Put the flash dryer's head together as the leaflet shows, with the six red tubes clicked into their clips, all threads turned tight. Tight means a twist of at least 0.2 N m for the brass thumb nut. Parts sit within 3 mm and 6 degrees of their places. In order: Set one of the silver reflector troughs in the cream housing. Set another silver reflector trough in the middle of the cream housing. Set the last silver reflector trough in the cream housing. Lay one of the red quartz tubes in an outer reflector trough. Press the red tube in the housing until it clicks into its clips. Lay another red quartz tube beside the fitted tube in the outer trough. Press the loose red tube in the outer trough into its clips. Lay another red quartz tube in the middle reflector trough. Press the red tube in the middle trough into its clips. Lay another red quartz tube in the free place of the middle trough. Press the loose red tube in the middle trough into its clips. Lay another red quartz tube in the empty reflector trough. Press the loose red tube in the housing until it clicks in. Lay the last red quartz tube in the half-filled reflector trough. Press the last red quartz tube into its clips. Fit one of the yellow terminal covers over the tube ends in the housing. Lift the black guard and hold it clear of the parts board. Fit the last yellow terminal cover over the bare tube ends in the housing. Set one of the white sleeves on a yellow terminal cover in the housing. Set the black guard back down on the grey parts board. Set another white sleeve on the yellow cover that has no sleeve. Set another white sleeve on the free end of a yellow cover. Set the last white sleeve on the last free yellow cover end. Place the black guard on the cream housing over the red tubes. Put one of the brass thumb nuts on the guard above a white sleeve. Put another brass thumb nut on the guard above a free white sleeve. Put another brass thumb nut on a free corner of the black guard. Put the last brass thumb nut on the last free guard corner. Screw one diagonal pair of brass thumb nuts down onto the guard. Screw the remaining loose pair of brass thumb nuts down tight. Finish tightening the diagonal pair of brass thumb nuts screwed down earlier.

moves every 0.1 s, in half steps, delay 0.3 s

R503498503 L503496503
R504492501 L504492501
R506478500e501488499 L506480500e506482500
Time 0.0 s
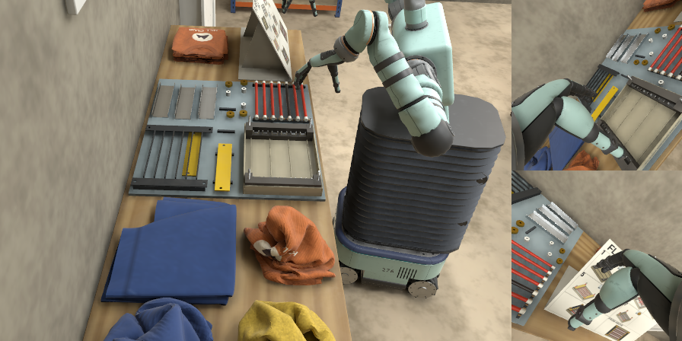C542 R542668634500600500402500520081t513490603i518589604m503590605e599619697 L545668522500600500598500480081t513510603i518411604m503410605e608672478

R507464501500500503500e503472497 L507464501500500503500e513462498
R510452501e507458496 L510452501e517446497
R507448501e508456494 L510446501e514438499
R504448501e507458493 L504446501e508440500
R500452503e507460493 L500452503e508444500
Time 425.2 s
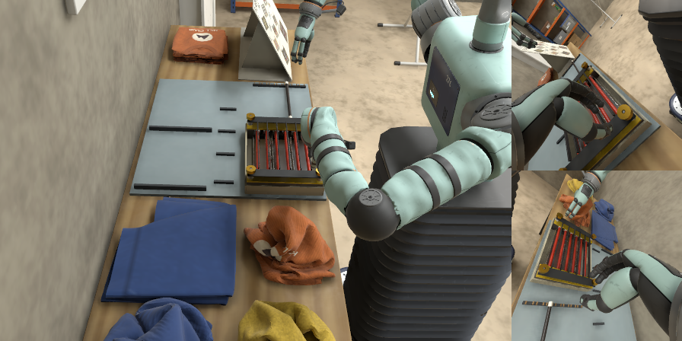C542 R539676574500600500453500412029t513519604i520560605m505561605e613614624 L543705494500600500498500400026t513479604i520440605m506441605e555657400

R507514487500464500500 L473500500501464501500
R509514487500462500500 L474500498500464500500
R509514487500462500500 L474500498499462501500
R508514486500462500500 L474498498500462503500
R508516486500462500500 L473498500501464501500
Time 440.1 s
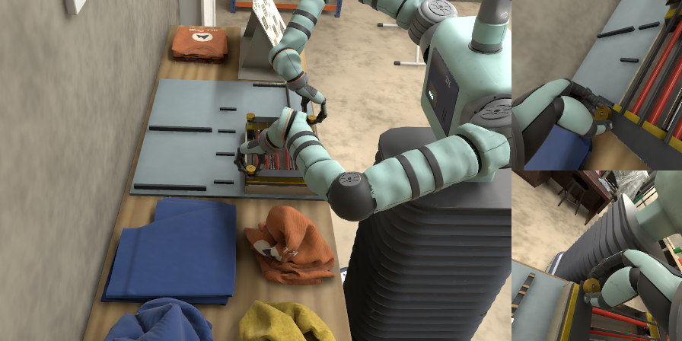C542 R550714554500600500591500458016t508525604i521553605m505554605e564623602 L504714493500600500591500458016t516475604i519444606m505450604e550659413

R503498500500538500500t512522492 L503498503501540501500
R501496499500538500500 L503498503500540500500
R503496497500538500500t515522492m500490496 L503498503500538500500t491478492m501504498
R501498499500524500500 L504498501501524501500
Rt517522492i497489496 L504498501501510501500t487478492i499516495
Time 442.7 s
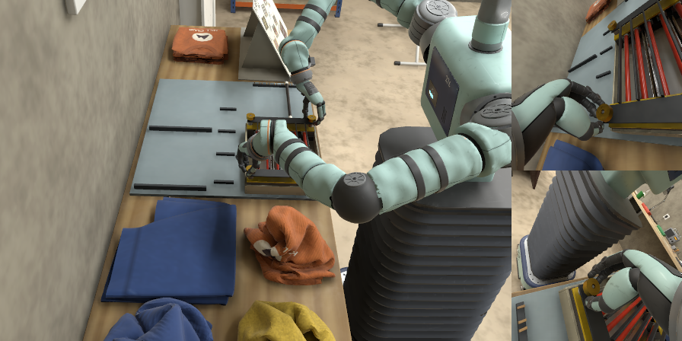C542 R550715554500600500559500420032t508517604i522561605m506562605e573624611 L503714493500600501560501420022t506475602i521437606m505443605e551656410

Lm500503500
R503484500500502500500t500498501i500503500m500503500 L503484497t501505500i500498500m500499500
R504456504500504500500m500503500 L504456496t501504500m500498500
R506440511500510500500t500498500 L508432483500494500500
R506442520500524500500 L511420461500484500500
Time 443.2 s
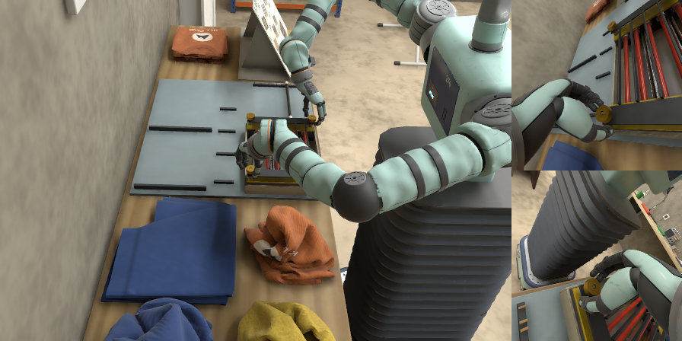C542 R550714554500600500559500419035t513515604i520563605m506563605e573624611 L503714493500600501560501420033t512483604i520437606m505436605e551656410

R508450527500534500500 L511416444499474499500
R507452531500536500500 L511416439499472499500
R505452532500538500500 L509422443500474500500
R505452532501538499500 L508438456500480500500
R507452534501536499500 L505460472499488499500
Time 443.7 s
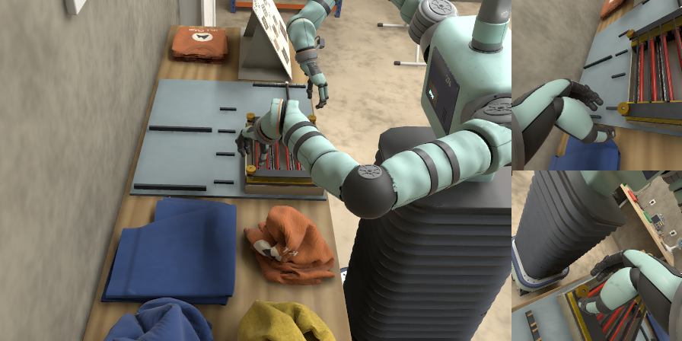C542 R551701559499600500542500409040t513513604i520565605m506565605e584618617 L505695484500600500571500429039t512486604i520435605m505434605e552645402

R507450534500536500500 L504482487499494499500
R505454530499534499500
R506464522499526499500 L501496499
R503476514500518500500
R503488506
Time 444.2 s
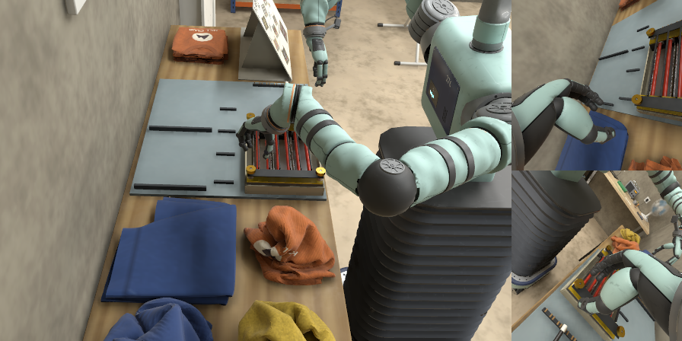C542 R552688569500600500508500400040t513513604i520565605m506565605e604615623 L506684476500600500579500439039t512486604i520435605m505434605e556636394

hold
hold
hold
hold
hold
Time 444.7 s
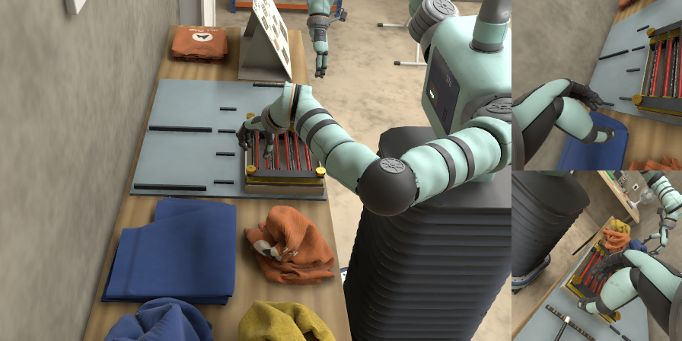C542 R552684572500600500497500400040t513513604i520565605m506565605e612615625 L506684476500600500579500439039t512486604i520435605m505434605e556636394

hold
hold
hold
hold
hold
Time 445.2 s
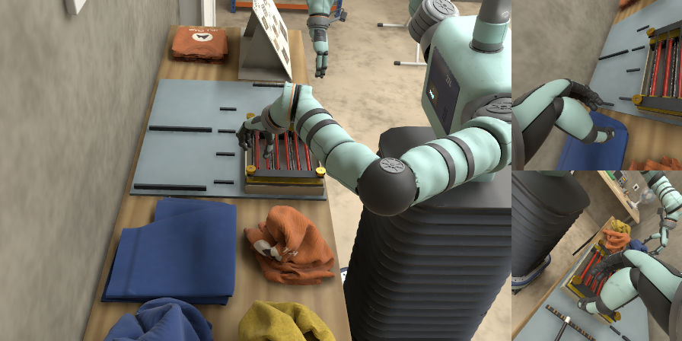C542 R553684572500600500497500400040t513513604i520565605m506565605e612615625 L506684476500600500579500439039t512486604i520435605m505434605e556636394

hold
hold
hold
hold
hold
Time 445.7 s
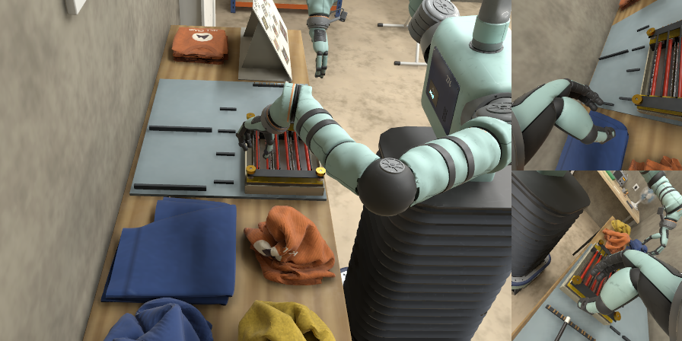C542 R553684572500600500497500400040t513513604i520565605m506565605e612615625 L506684476500600500579500439039t512486604i520435605m505434605e556636394

done
